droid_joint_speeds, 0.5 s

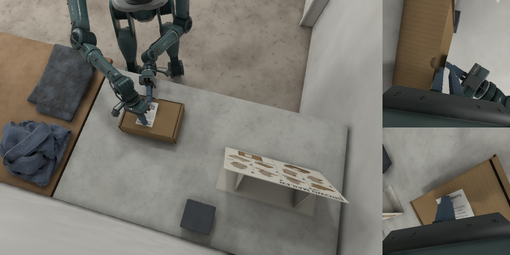R joints 69 2 -57 47 48 -72 75, 675 -21 895, 39 17 -90, -53 -76 -38, 0. L joints 15 -2 -36 95 -43 -42 137, 578 9 900, 98 -11 -17, 17 -4 99, 14. Torso joints 383. Base. Camera 1097 151 1951, -33 2 -94, 13 99 -2

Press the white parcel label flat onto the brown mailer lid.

[0.00, 0.00, 0.00, 0.00, 0.00, 0.00, 0.00, 1.00, -0.04, 0.01, -0.01, 0.08, 0.01, -0.03, -0.03, 0.87, 0.000, 0.000, 0.000, 0.000]
